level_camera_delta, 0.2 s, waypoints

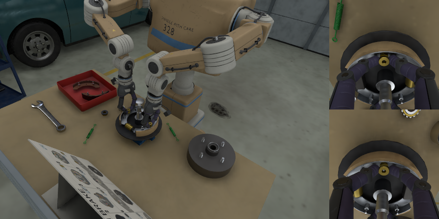R -114 655 744, 6 100 -5, 62 0 78, 13, tips 0 -16 146, 0 14 147. L -9 655 660, -7 100 6, -62 0 -78, 12, tips 0 15 145, 0 -14 146. Base. Camera 744, 5 65 76, 100 -8 0

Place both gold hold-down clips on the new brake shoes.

R500500500500500500502t500498500i500502500 L500500500500500500501t500502500i500499500 B500500500
